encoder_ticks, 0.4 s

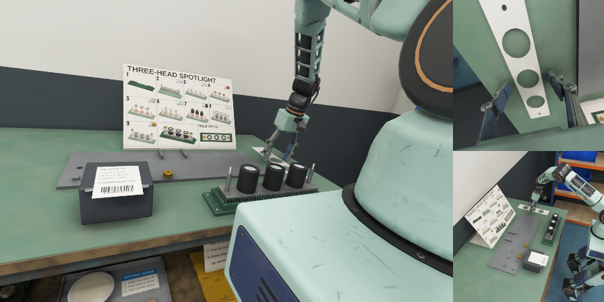R joints 11 59 -32 81 49 43 120, 589 -301 20, 21 -1 -98, 5 100 0, 84. Torso joints 363. Base. Camera -36 254 291, 83 -45 -33, -42 -90 15
2171,2720,1686,2971,2611,2539,3414,84,363,0,0,2048

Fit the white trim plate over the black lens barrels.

2170,2719,1687,2973,2610,2537,3409,49,363,0,0,2048
